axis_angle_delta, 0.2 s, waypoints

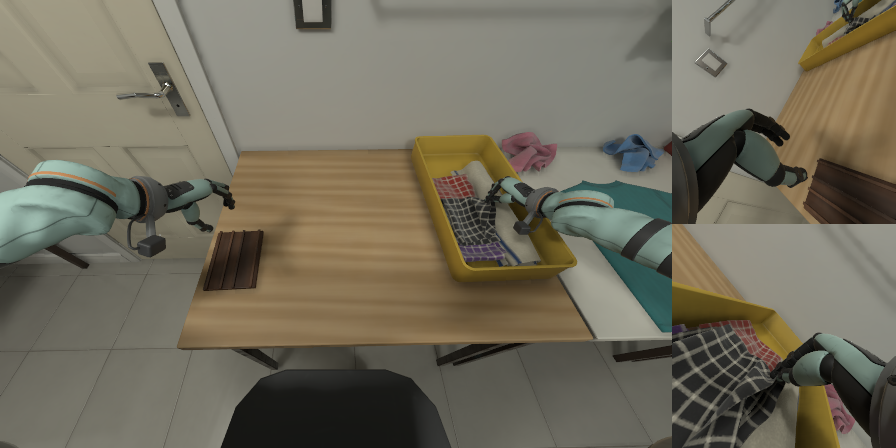R 570 -402 71, 37 8 -93, 90 21 38, 0, tips 11 43 103, 18 39 105, 3 44 107. L 431 223 182, 15 -8 -99, -85 50 -17, 44, tips 13 -11 105, 18 -67 105, 3 -68 105. Base. Head 0 46. Camera 143 0 548, 59 0 -81, 0 -100 0

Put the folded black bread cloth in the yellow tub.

right position: 0.8 -0.9 0.2; rotation: -0.05 0.15 0.99 7.2; thumb: 0.6 3.0 -1.9; index: -0.4 -2.2 -1.3; middle: 0.1 -1.6 -1.0
left position: 0.0 0.0 0.0; rotation: -0.99 0.05 -0.16 0.1; gripper: 4.4; thumb: 0.0 0.0 0.0; index: 0.0 0.0 0.0; middle: 0.0 0.0 0.0
base: 0.0 0.0 0.0
